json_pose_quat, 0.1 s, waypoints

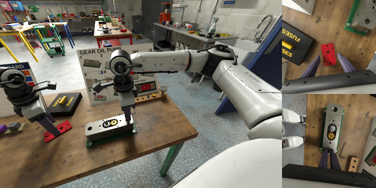R 435 -126 76, 0 0 -100, 98 -19 0, 10. L 568 185 41, 0 0 -100, -96 -29 0, 76. Base. Camera 145 -40 464, 67 -36 -65, -47 -88 0
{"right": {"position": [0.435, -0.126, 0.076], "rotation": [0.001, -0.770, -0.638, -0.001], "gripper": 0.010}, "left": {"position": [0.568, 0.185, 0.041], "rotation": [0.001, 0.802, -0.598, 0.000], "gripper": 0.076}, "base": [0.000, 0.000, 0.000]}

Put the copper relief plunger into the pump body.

{"right": {"rotation": [0.003, -0.767, -0.641, -0.002], "gripper": 0.022}, "left": {"position": [0.567, 0.185, 0.041], "rotation": [0.000, 0.798, -0.602, 0.000]}}
